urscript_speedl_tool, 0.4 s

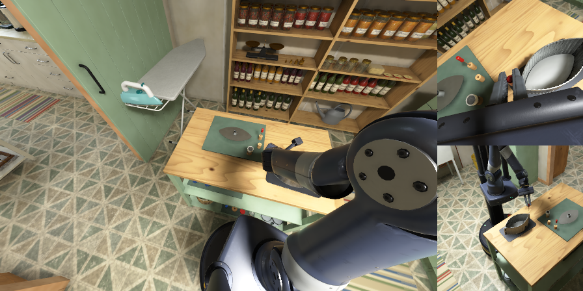R 284 546 354, 50 67 56, 74 0 -67, 11. Base. Camera 1524, 0 81 59, 100 0 0

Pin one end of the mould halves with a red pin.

speedl(in_tool([-0.013, 0.002, 0.011, 0.00, 0.00, 0.00]), a=5)
rq_move(255)
set_base([0.000, 0.000, 0.000])
